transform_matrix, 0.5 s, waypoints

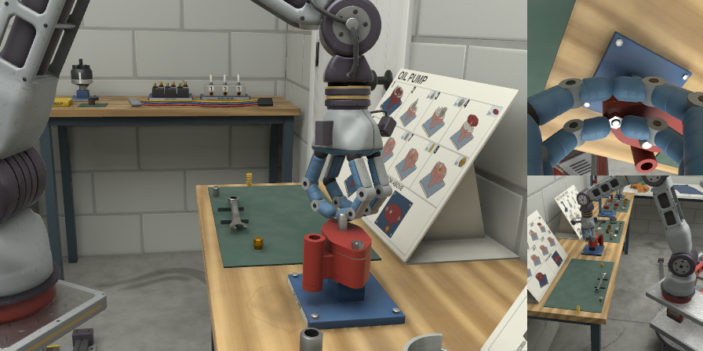R 465 -517 93, -9 -7 -99, -43 -90 11, 0, tips 19 -8 130, 18 6 130, -18 12 131, -18 -12 131. Camera -215 -723 343, 87 42 -26, 44 -90 2
matrix: 0.898 -0.430 -0.094 0.465 -0.437 -0.897 -0.074 -0.517 -0.052 0.107 -0.993 0.093; gripper: 0.000; thumb: 0.019 -0.008 0.130; index: 0.018 0.006 0.130; middle: -0.018 0.012 0.131; ring: -0.018 -0.012 0.131

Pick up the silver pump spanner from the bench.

matrix: 0.899 -0.428 -0.095 0.465 -0.435 -0.897 -0.076 -0.518 -0.053 0.109 -0.993 0.093; gripper: 0.017; thumb: 0.019 -0.016 0.131; index: 0.018 0.017 0.130; middle: -0.018 0.016 0.131; ring: -0.018 -0.017 0.130
